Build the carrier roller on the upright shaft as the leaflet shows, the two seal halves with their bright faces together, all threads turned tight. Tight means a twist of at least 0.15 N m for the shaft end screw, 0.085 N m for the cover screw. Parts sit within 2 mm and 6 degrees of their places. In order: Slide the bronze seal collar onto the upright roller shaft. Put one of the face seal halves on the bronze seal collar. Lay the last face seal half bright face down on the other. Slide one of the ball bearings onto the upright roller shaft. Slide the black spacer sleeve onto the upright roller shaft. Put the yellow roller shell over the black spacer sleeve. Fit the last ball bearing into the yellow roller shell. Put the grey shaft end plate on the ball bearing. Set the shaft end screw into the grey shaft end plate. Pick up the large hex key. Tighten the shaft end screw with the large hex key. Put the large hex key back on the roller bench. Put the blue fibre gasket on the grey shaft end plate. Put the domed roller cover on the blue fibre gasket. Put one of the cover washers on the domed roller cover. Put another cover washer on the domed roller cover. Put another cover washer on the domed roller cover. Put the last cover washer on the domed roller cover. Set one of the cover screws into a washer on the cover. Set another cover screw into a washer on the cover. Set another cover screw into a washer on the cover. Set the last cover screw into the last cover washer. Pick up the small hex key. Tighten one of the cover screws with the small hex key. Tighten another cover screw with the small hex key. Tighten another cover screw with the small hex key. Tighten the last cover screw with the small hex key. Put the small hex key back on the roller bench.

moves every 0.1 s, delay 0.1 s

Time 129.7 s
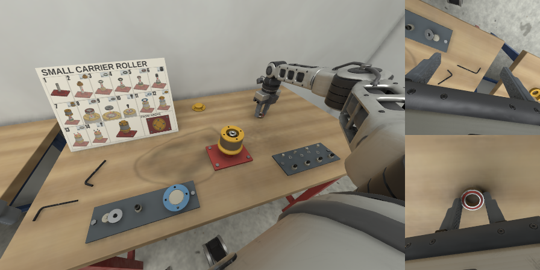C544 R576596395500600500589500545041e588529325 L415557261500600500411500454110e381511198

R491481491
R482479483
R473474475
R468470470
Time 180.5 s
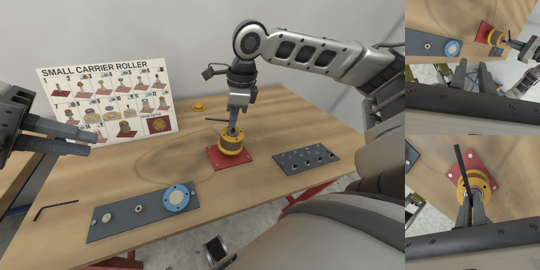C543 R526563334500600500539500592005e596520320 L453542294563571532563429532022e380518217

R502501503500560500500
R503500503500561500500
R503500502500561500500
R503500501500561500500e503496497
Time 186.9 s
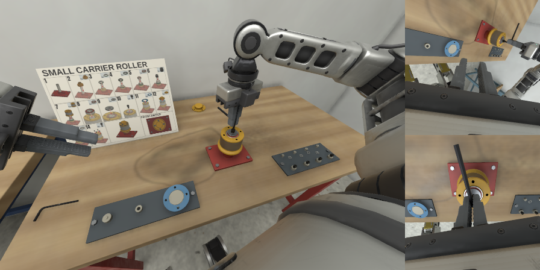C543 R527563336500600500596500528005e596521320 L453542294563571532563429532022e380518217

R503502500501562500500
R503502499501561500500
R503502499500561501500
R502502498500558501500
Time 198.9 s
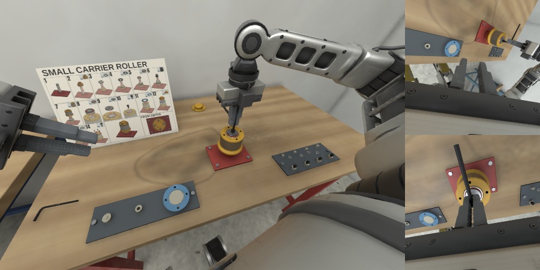C543 R528563336500600500600500506005e597521320 L453542294563571532563429532022e380518217

R503503499500561500500
R503503498500562500500e503498497
R502503498500559500500
R501502498500544500500
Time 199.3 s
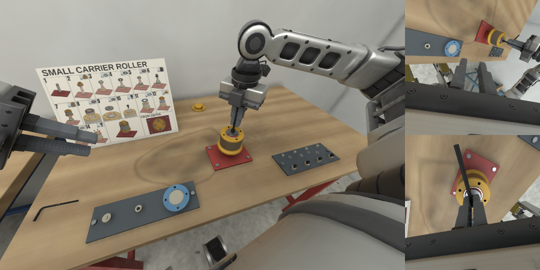C543 R529563335500600500568500427005e598521319 L453542294563571532563429532022e380518217

R500501499500526500500
R500498500500511500500
R499494500501499500500
R498494501501476500500
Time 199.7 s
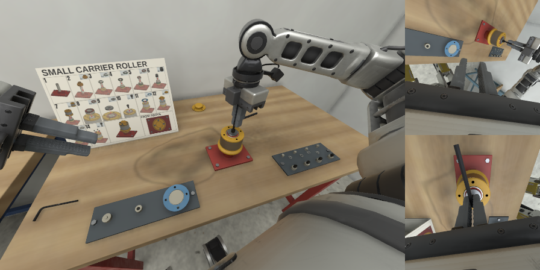C544 R529562335500600500551500414005e598520318 L453542294563571532563429532022e380518217

R498498502500454500500
R497500503499444500500e497497502
R496500502499443500500
R496500501500442500500
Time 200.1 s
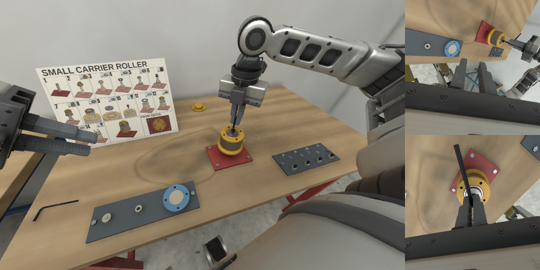C543 R528561336500600500596500472005e597520319 L453542294563571532563429532022e380518217

R497501500500442500500
R497500499500442500500
R497500498500442500500
R496500498500442500500e497499502
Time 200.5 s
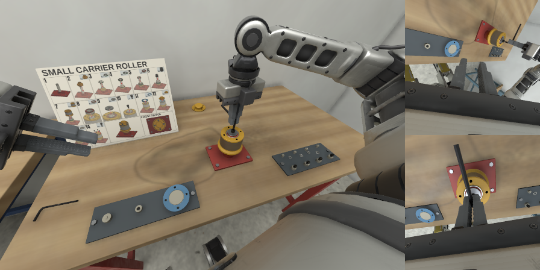C543 R527562335500600500584500555005e596521320 L453542294563571532563429532022e380518217

R497500497500446500500
R498501498500466500500
R500503499
R500505500500500500500
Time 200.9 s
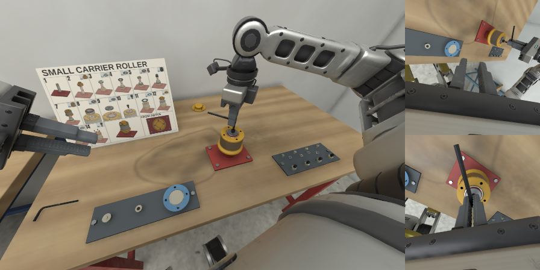C543 R526562334500600500546500589005e595521321 L453542294563571532563429532022e380518217

R501506500500505500500
R501504501500514500500
R501503501499521500500
R501503501499516500500
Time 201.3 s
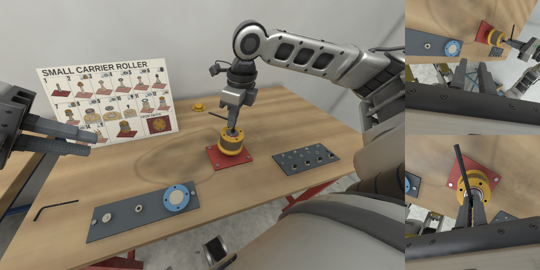C543 R526563335500600500561500579005e595522321 L453542294563571532563429532022e380518217

R501503500500507500500
hold
hold
R502503501500523500500
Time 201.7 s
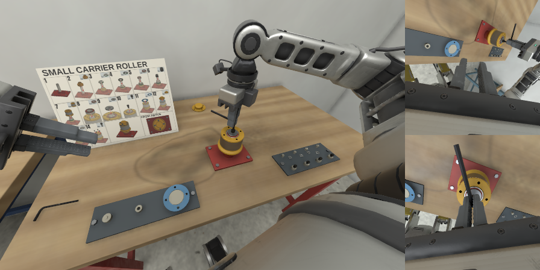C543 R526563335499600500566500575005e596522321 L453542294563571532563429532022e380518217

R502503502500542500500
R502503502499532499500
R501503501499513499500
R501503501500503500500
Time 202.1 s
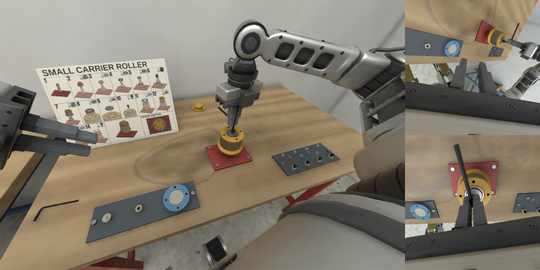C543 R526563335500600499590500543005e596522321 L453542294563571532563429532022e380518217

hold
R501503501500502500506
R501503501500511499500
R501503501500521499500e502497499
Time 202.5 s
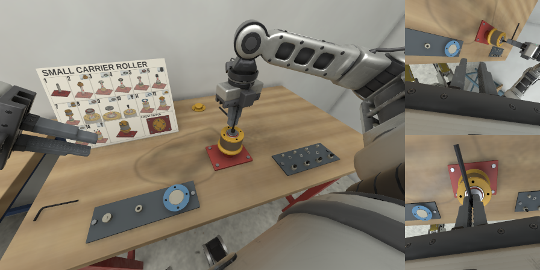C543 R527563335500600499593501537006e596522321 L453542294563571532563429532022e380518217

R502503501501525500500
R502503501501526500500
R502503501500524500500
R502503500500521500500
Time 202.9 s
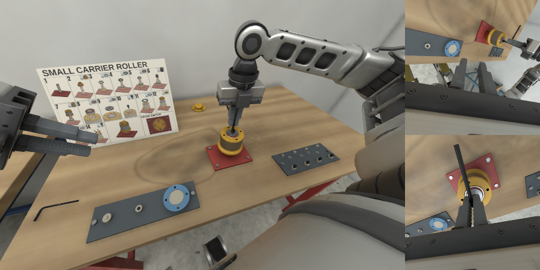C543 R527563335499600500600501502006e597521320 L453542294563571532563429532022e380518217

R502503500500519500500
R502503500500518499500
R502503500500512499500
hold
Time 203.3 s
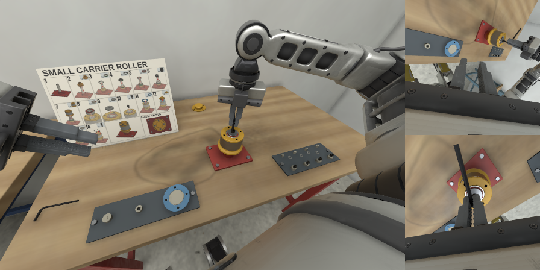C543 R527563335499600501598501479006e597521320 L453542294563571532563429532022e380518217

hold
R502503500499506499500
R502503500499511499500
R502503500500509500500
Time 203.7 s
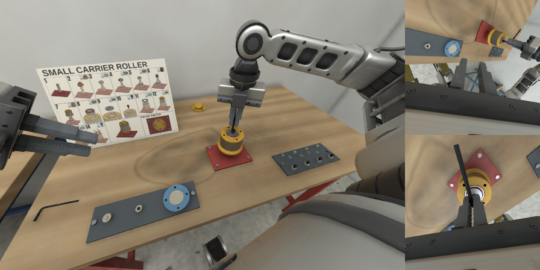C543 R528563335500600500596500471006e597522320 L453542294563571532563429532022e380518217

hold
hold
hold
R501503500500506499500
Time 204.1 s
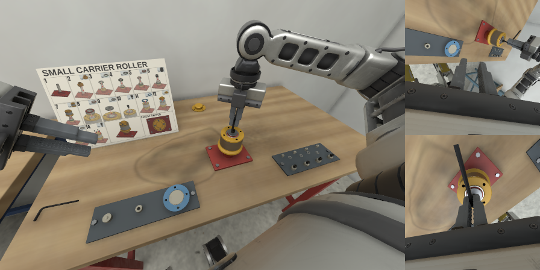C543 R528563335499600500595501468006e597522319 L453542294563571532563429532022e380518217

R502503500500511499500
R502503500500508499500
hold
hold
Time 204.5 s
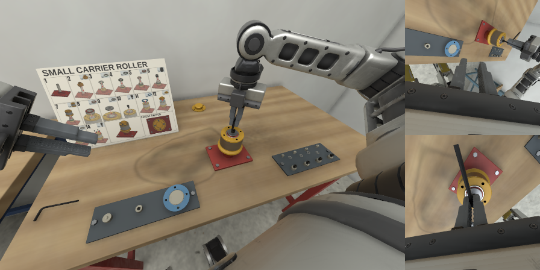C543 R528563335499600501591501459006e597522319 L453542294563571532563429532022e380518217

R501503500499507499500
R502503500499511499500
R502503500500508500500
hold
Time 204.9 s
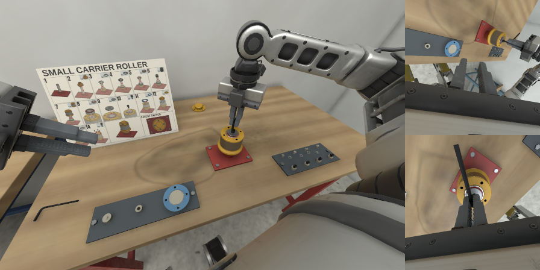C543 R528563335499600500587501450006e598522319 L453542294563571532563429532022e380518217

hold
hold
R501503500500507499500
R501503500500512499500
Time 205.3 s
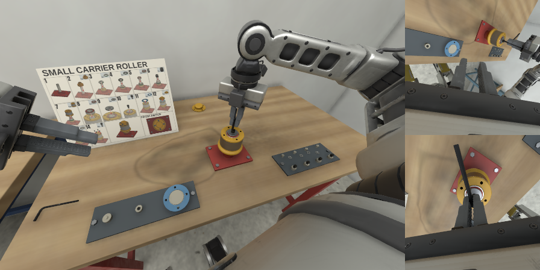C543 R528563335499600501585501447006e598522319 L453542294563571532563429532022e380518217

hold
R501503500499503499500
hold
hold
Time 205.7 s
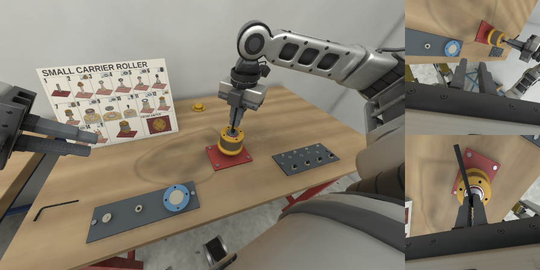C543 R528563335500600500580500441006e597522319 L453542294563571532563429532022e380518217

R502503500500506500500
R502503500500511500500
R502503500500509499500
R501503500
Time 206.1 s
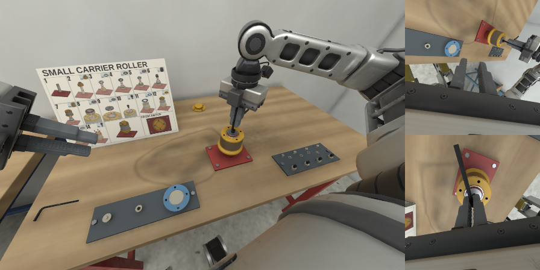C543 R528563335499600500574501433006e598522319 L453542294563571532563429532022e380518217

hold
hold
R501503500500506500500e500497499
R501503499500511500500
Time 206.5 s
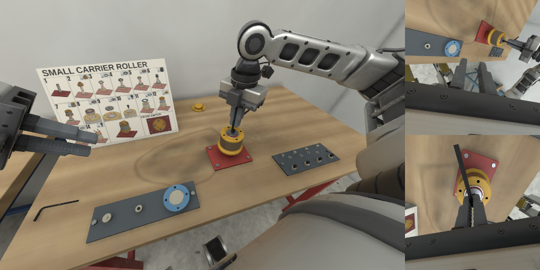C543 R528563335499600500572501430006e598521319 L453542294563571532563429532022e380518217

R501503499500508500500
hold
R501503500
hold
R501503500500502499500
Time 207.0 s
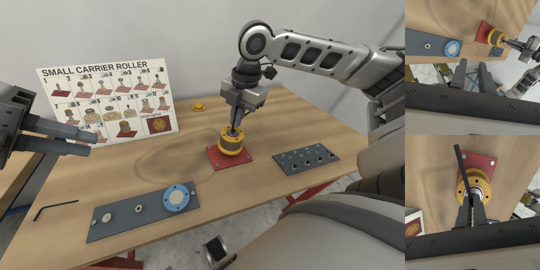C543 R529563335499600501567501426006e598521319 L453542294563571532563429532022e380518217

R501503500500507499500
R501503499499510499500
R501503499499508500500
hold
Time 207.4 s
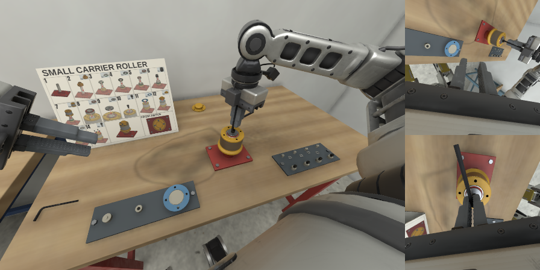C543 R529563335499600500559501419006e598521319 L453542294563571532563429532022e380518217

R501503500
hold
R501503500500501499500
R501503499500506499500
R501503499500511499500
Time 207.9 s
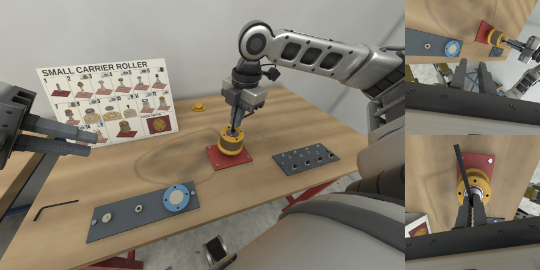C543 R529563335499600501555501417006e598521319 L453542294563571532563429532022e380518217

hold
R501503500499503500500
hold
hold
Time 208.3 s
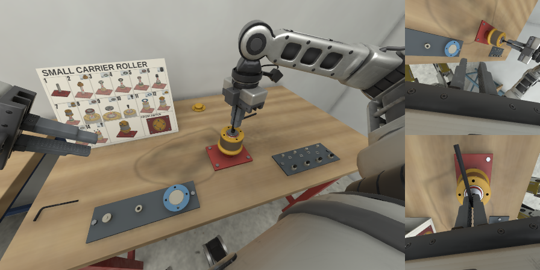C543 R529563335499600500550500413006e598521319 L453542294563571532563429532022e380518217

R501503499500506499500
R501503499500511499500
R501503499500509499500
hold
